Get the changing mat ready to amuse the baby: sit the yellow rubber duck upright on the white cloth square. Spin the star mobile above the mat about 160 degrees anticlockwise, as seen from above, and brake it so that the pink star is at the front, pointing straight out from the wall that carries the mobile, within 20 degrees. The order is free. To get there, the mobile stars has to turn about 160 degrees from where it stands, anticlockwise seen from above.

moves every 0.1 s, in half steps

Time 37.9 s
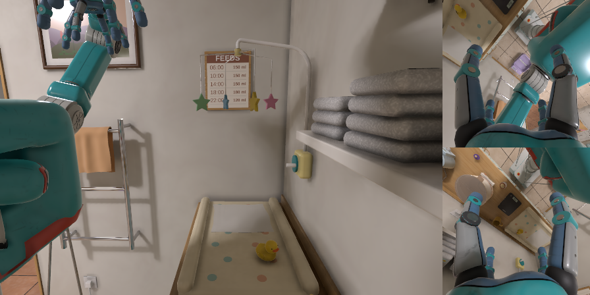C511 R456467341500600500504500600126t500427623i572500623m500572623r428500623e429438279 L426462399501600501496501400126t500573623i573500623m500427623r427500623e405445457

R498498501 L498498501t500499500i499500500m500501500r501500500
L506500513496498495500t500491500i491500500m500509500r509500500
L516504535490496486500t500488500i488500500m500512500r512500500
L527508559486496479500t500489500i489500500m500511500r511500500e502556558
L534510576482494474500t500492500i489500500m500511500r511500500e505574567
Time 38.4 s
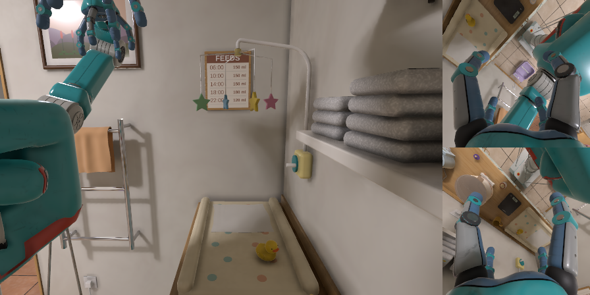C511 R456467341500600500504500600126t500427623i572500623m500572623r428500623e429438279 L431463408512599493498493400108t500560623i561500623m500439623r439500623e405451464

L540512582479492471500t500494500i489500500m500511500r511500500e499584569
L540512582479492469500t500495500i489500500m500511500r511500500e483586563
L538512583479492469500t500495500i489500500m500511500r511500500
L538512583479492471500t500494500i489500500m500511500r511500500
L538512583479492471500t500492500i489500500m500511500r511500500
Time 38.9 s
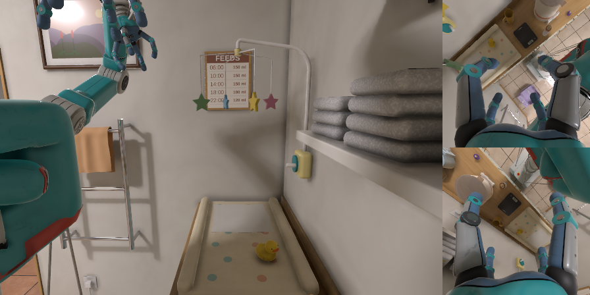C511 R456467341500600500504500600126t500427623i572500623m500572623r428500623e429439279 L443467430540588475501472404083t500552624i545500624m500455624r455500624e399473480

L543514584479492469500t500492500i495500500m500505500r505500500
L543514585481492468500t500491500i496500500m500504500r504500500
L544512587481492470500t500492500
L546512589479492471500t500498499i491500498m500509498r509500498e460570512
L549512590479492469500t500486497i475500493m500525493r525500493e469564507
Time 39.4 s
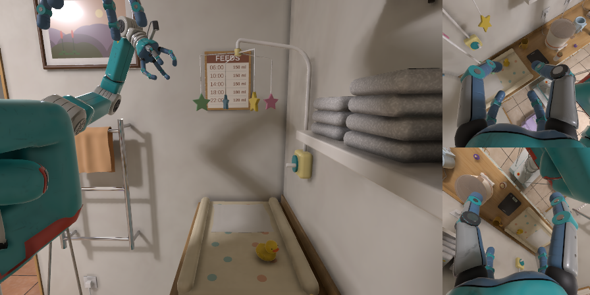C511 R456467341500600500504500600126t500427623i572500623m500572623r428500623e429439279 L456470453564567463497454411064t500541623i536500623m500464623r464500623e387493486

L552510593479492469500t500494499i492500499m500507499r507500499e474556503
L553510597479492471500t500499500i506500501m500493501r493500501e477544500
L553510597481492470500i514500503m500486503r486500503e485536500
L554508595482490472500t500504501e494530502
L553506593482492472500e504516501
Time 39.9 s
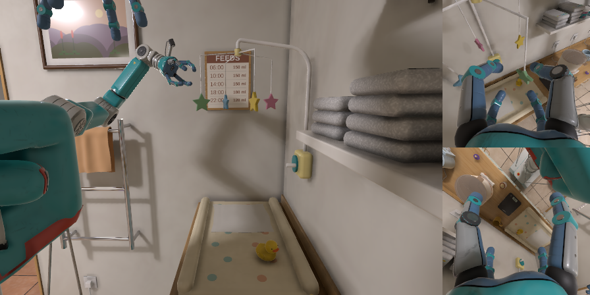C511 R456467341500600500504501600126t500427623i572500623m500572623r428500623e429439279 L471473479581540458488440421063t500539623i537500623m500462623r462500623e383505486

L555506592482492474500e505500503
L557506596482492474500
L556506594483492476500
L555504592483494476500e532470501
L554506589485494475500e535452500
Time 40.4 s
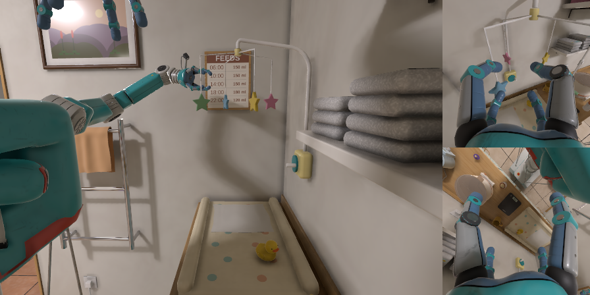C511 R456467341500600500504500600126t500427623i572500623m500572623r428500623e429438279 L487474504590512457477431432064t500539623i538500623m500461623r461500623e388501487

L547504578488492479500e539448497
L533500559491494484500e540454495
L518496534495496489500e525468493
L506496513
hold
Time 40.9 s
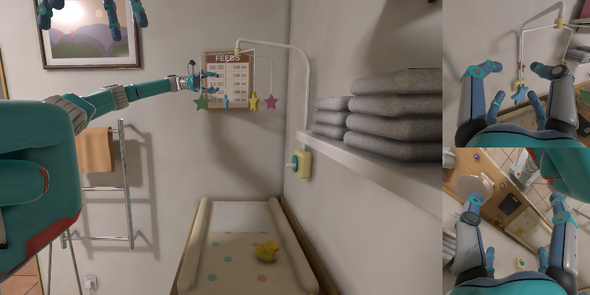C511 R456467341500600500504500600126t500427623i572500623m500572623r428500623e429439279 L494475515592500460472430435064t500539623i538500623m500461623r461500623e396491486

hold
hold
hold
L498496499
L498494499
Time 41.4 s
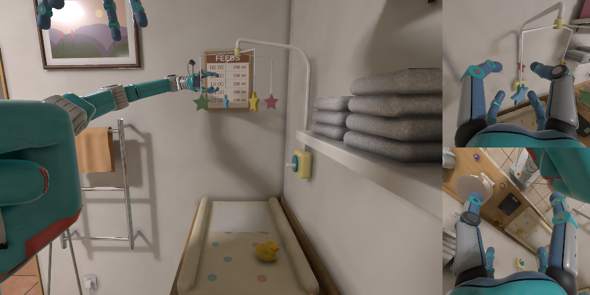C511 R456467341500600500504501600126t500427623i572500623m500572623r428500623e429439279 L494474515592500460472430435064t500539623i538500623m500461623r461500623e396491486

hold
hold
L501498498t500499500i499500500m500501500r501500500
L520496488t500491500i491500500m500509500r509500500
L541494476t500488500i488500500m500512500r512500500
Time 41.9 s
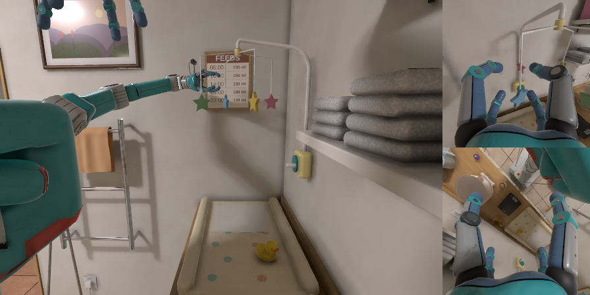C511 R456467341500600499504501600126t500427623i572500623m500572623r428500623e429439279 L497474513592500460472429435056t500535623i535500623m500465623r465500623e396490486

L557494465t500488500i488500500m500512500r512500500
L562496462t500495498i493500498m500507498r507500498
L547498462501496504500t500484493i477500490m500523490r523500490
L524498462503494510500t500496499i495500499m500505499r505500499
L486498465503492512500t500487496i483500493m500517493r517500493
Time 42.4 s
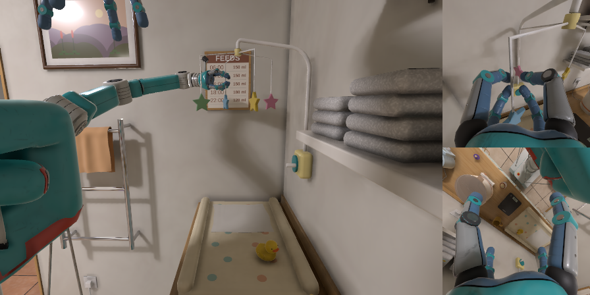C511 R456467341500600500504501600126t500427623i572500623m500572623r428500623e429439279 L508474503592505462477429433022t500519620i516500619m500484619r484500619e400486484

L455498467504488513500t500506504i509500505m500491505r491500505e437550514
L441498469504486513500t500506503
L437500455504482513500
L436500435503478512500
L442498419503476510500
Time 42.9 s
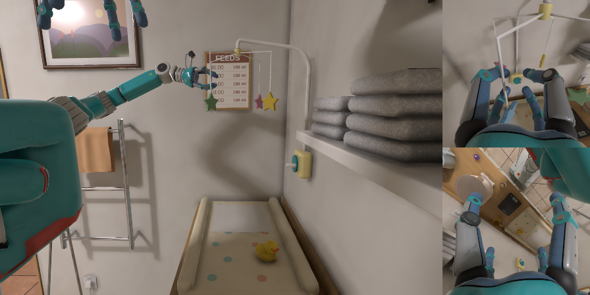C511 R456467341500600499504501600126t500427623i572500623m500572623r428500623e430438279 L492475490596517480497430429035t500524623i524500623m500476623r476500623e381498486

L453496409502474506500
L471496406501472504500e454486486
L487498404500472500500e478478490
R502498499 L505498407499472496500e503472497
L517500412499472496500e538466504
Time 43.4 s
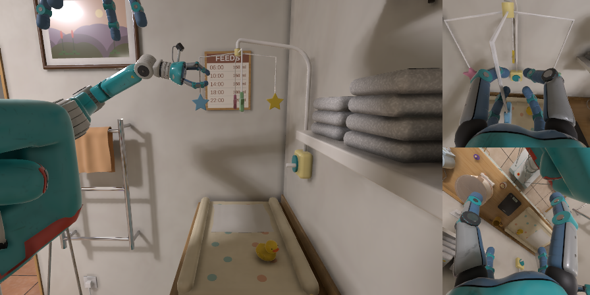C511 R456467341500600499504501600126t500427623i572500623m500572623r428500623e430438279 L488475466598518506517431430035t500524623i524500623m500476623r476500623e371494483

L530498417500468494500e574464512
L543496419502466491500
L556492426502464487500
L564494434502462487500
L564496448503466489500
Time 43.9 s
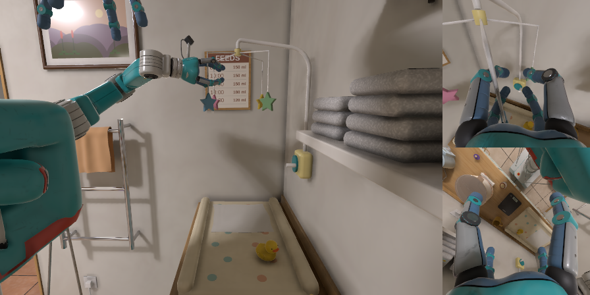C511 R456467341500600499504501600126t500427623i572500623m500572623r428500623e429439279 L502474447593508537532430436035t500524623i524500623m500476623r476500623e403482483

L562496462504468491500
L553496474504472491500
L543498484504476493500
L535498492505482495500e557490467
L527496494503486497500
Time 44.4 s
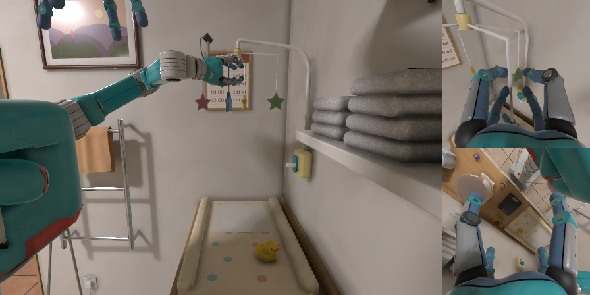C511 R456467341500600499504501600126t500427623i572500623m500572623r428500623e429439279 L515473442583501556540429442035t500524623i524500623m500476623r476500623e430478473

L518496497501490498500
L506496498
hold
hold
hold
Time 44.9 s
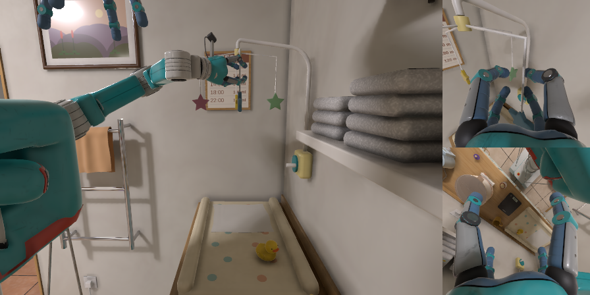C511 R456467341500600499504501600126t500427623i572500623m500572623r428500623e430439279 L516473442581500559542429443036t500524623i524500623m500476623r476500623e434477471

hold
hold
hold
L498498501
hold
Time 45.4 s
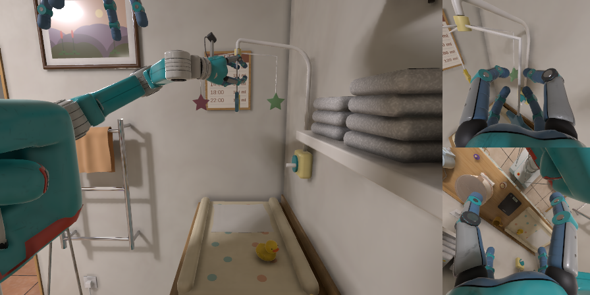C511 R456467341500600499504501600126t500427623i572500623m500572623r428500623e430439279 L516473442581500559542429443036t500524623i524500623m500476623r476500623e433477471

L495498497t500505500i505500500m500495500r495500500
L488498489t500513500i514500500m500486500r486500500
L479496477t500521500i521500500m500479500r479500500
L466496462t500519500i520500500m500480500r480500500
L455500451501502502500t500513500
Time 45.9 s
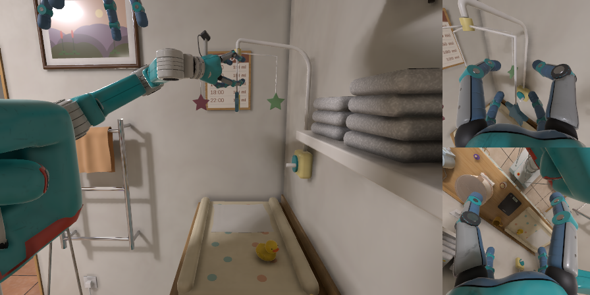C511 R456467341500600499504501600126t500427623i572500623m500572623r428500623e430439279 L511473436581500558541429443076t500545623i544500623m500456623r456500623e435476469

L451512445499506511500
L455526444497508518500
L462540448495512526500
L467548451494516531500i501500500
L468550455495516533500
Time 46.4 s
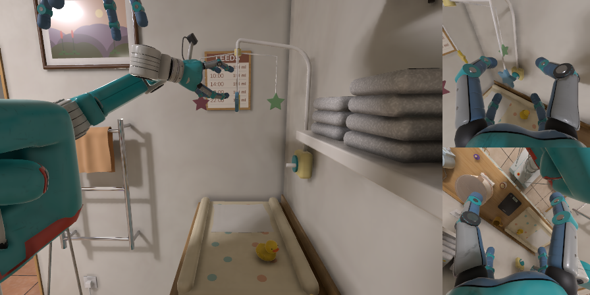C511 R456467341500600500504501600126t500427623i572500623m500572623r428500623e430439279 L501484421585520549549437440083t500549623i548500623m500452623r452500623e438474466

L469550457495516533500e506492492
L470550454493518533500
L472552454493518533500
L475556457493516533500
L481560462493516533500
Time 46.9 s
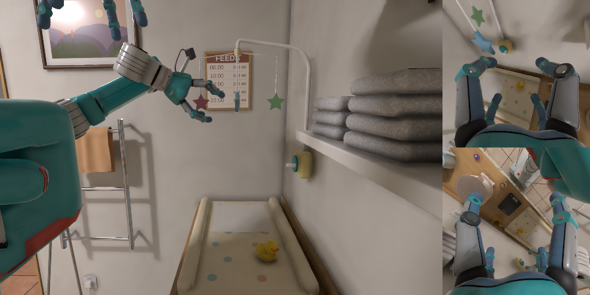C511 R456467341500600500504501600126t500427623i572500623m500572623r428500623e430438279 L494499409581548534557450435084t500549623i548500623m500452623r452500623e441474463

L489566468493518535500
L500574477495518533500
L514584490494516531500e506530513
L528592502494516531500
L542592515495514526500
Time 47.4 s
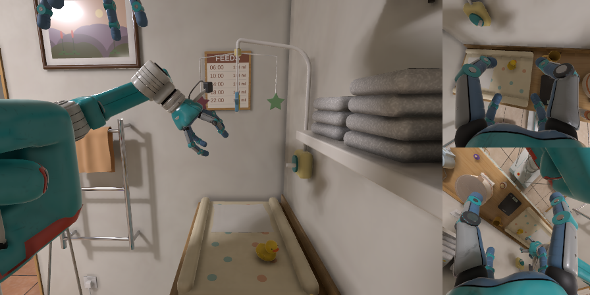C511 R456467341500600500504500600126t500427623i572500623m500572623r428500623e430438279 L497523406567572519559464428084t500549623i548500623m500452623r452500623e444481465

L551588525495510520500
L557584534496508516500
L561578539497508511500
L565574544498506507500
L565572546500504506500e505532505
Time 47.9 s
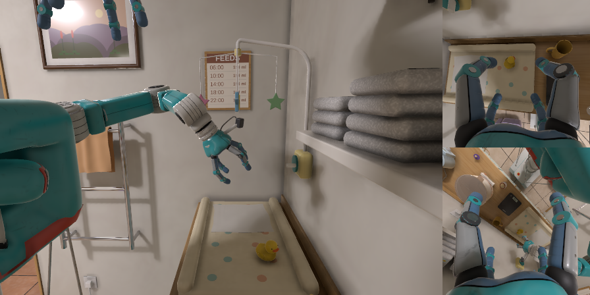C511 R456467341500600500504500600126t500427623i572500623m500572623r428500623e430438279 L514546416558580513559470425084t500549623i548500623m500452623r452500623e444493469

L565570546500504506500e510530499
L568570547499504504500e513534496
L568570547499502504500e515534494
L565568546499502504500
L560562543499504504500
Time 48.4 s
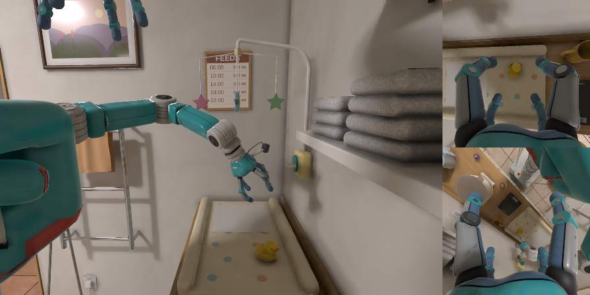C511 R456467341500600500504501600126t500427623i572500623m500572623r428500623e430439279 L533565428554584511558473423084t500549623i548500623m500452623r452500623e449502467

L553554539499504504500
L539542528499502502500
L524526518
L511510509500500500500
hold
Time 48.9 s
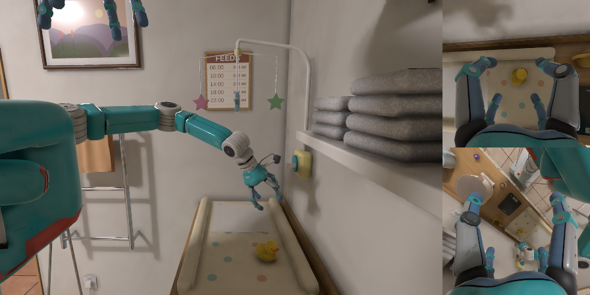C511 R456467341500600500504501600126t500427623i572500623m500572623r428500623e430439279 L541574434552585510557474422084t500549623i548500623m500452623r452500623e453509463

L498496499
hold
hold
R498506501e526524497 L498506501e499516502
R498520501e546552495 L498520501e497538503
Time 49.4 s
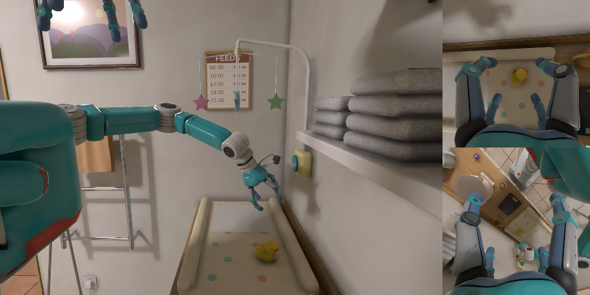C511 R456469341500600500504500600126t500427623i572500623m500572623r428500623e432440278 L540575434552585510557474422084t500549623i548500623m500452623r452500623e453510464

R500534500e549572498 L499536498e497556503
R500544500e548580501 L499544498e497564503
R498550499e542578501 L498550501e499566502
R496548499e527566501 L498546501e498560501
R496542499e511552501 L498542501e498556501
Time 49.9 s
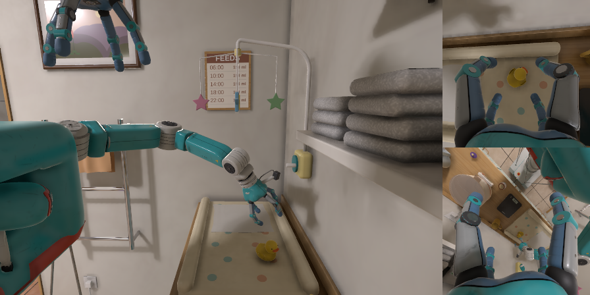C511 R456482341500600499504501600126t500427623i572500623m500572623r428500623e443460278 L541588434552585510557474422084t500549623i548500623m500452623r452500623e452526464

R498536501e502544501 L498536501500500500500e499552502
R498536501e501542502 L498536501e498550501
R498540501e502542499 L498540499e498550501
R498538501e500540500 L498536499e498550501
R498538499e500540500 L498538499e498552501
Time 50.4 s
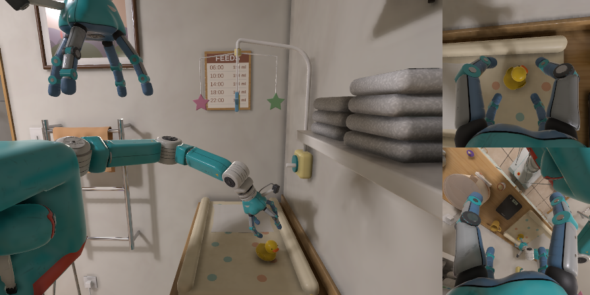C511 R456493341500600499504501600126t500427623i572500623m500572623r428500623e443471278 L541599434552585510557474422084t500549623i548500623m500452623r452500623e452540465

R496536499e500540500 L498538501e498552501
R496534501e500540500 L498536501e498552501
R498526501e497536505 L498524501e499546502
R498512501e495524505 L498510499e499532502
hold
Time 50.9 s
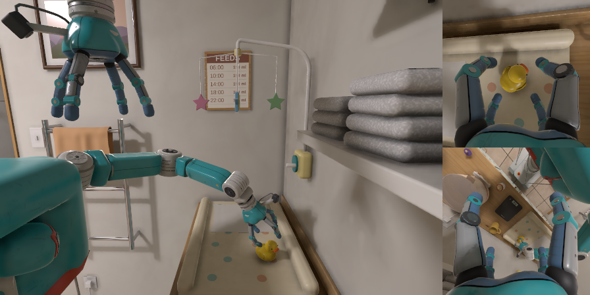C511 R456500341500600499504501600126t500427623i572500623m500572623r428500623e443481279 L541606434552585510557474422084t500549623i548500623m500452623r452500623e451552465

hold
hold
hold
L509518504t500499500i498500500m500502500r502500500
L521534507t500495500i495500500m500504500r504500500
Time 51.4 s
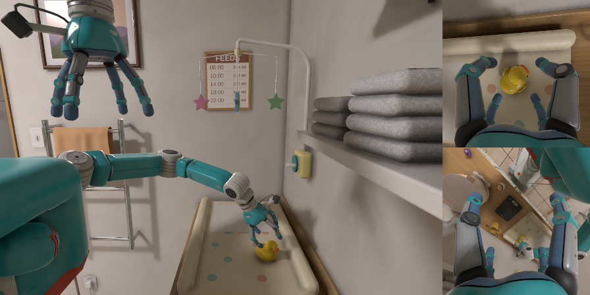C511 R456500341500600499504501600126t500427623i572500623m500572623r428500623e443481279 L542609434552585510557474422083t500548623i548500623m500452623r452500623e452553464

L523540506498500501500
L520536505t500497500i495500500m500505500r505500500
L515530502t500487498i480500497m500521497r521500497
L511524501t500495499i492500499m500508499r508500499
L504514501t500501500i503500500m500497500r497500500
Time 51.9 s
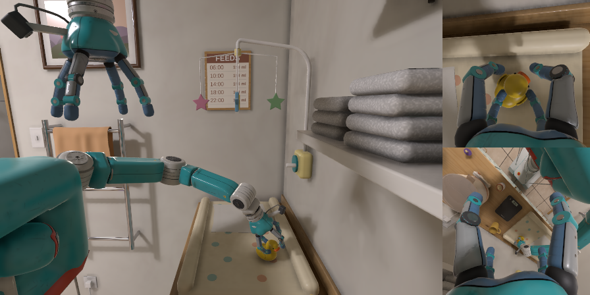C511 R456500341500600499504501600126t500427623i572500623m500572623r428500623e443481279 L547618435552585509558473423058t500538622i534500622m500466622r466500622e455558460

hold
hold
hold
R498498499 Lt500501500i502500500
hold
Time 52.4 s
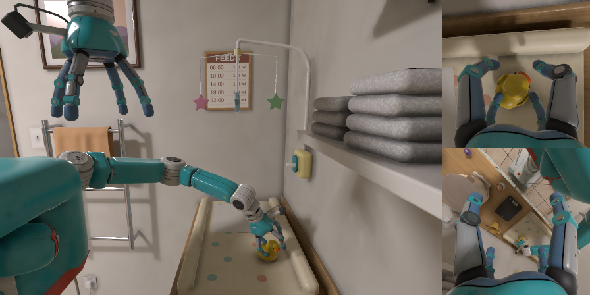C511 R456500341500600499504501600126t500427623i572500623m500572623r428500623e443481279 L547618435552585509557473423073t500543623i543500623m500457623r457500623e455559459

Lt500495500i495500500m500505500r505500500
Li495500500
Lt500495500i495500500m500505500r505500500
Lt500495500i495500500m500505500r505500500
Lt500495500i495500500m500505500r505500500
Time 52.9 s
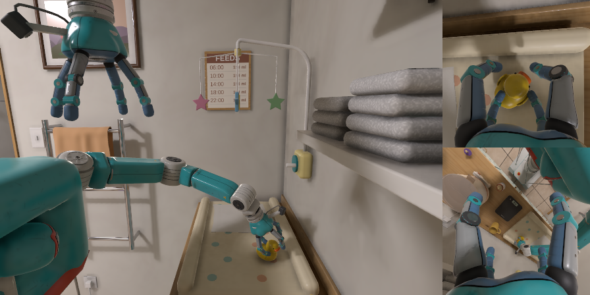C511 R456500341500600499504501600126t500427623i572500623m500572623r428500623e443481279 L547618435552585509557473423061t500537623i538500623m500463623r463500623e455559460

Lt500495500i495500500m500505500r505500500
Lt500495500i495500500m500505500r505500500
Lt500495500i495500500m500505500r505500500
Lt500495500i495500500m500505500r505500500
Lt500495500i495500500m500505500r505500500
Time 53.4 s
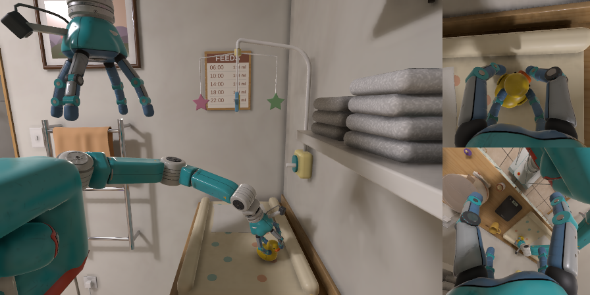C511 R456500341500600499504501600126t500427623i572500623m500572623r428500623e443481279 L547618435552585509558473423047t500529623i531500623m500469623r469500623e455559460

Lt500495500i495500500m500501500r501500500
Lt500495500i495500500m500499500r499500500
Lt500495500i495500500
Lt500495500i495500500
Lt500495500i495500500
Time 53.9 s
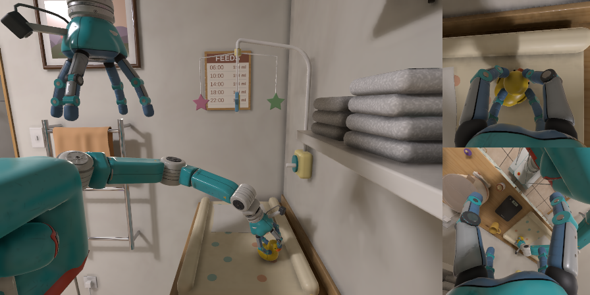C511 R456500341500600499504501600126t500427623i572500623m500572623r428500623e443481279 L547618435552585509557473423040t500522623i524500623m500469623r469500623e455559460

Lt500495500i495500500
Lt500498499i497500499m500504499r504500499
Lt500495497i492500496m500510497r509500497
Lt500493496i489500495m500513496r512500496
Li489500495r511500497
Lr510500497
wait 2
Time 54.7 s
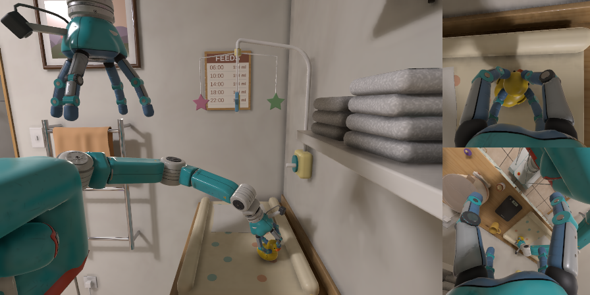C511 R456500341500600499504501600126t500427623i572500623m500572623r428500623e443481279 L547618435552585509558473423036t500520622i522500623m500470623r472500622e455559460

L496476499
L492456502
L488440516500496500500
L481440535500492500500
L477458565500488500500
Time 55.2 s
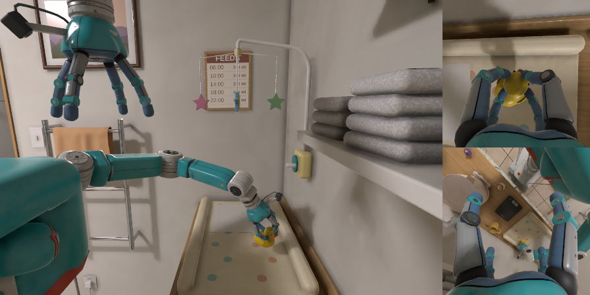C511 R456500341500600499504501600126t500427623i572500623m500572623r428500623e443481279 L544606440552585511560473425036t500520622i522500623m500470623r472500622e452553464

L475480588500484500500
L474492599500482500500
L474494599500482500500
L474496599500482500500
L474496599502482499500
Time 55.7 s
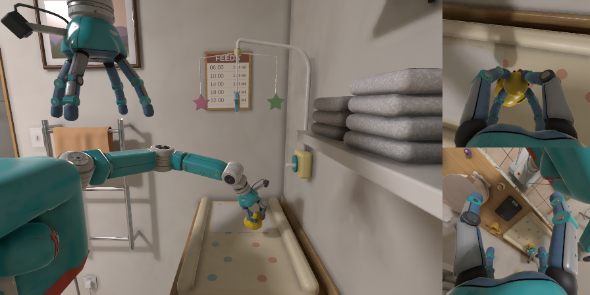C511 R456500341500600499504501600126t500427623i572500623m500572623r428500623e443481279 L537605467549585520572473436036t500520622i522500622m500470623r472500622e443550473

L475496601502482499500
L475496601500482500500
L475494601500480500500
L472496599500480500500
L474496599500482500500
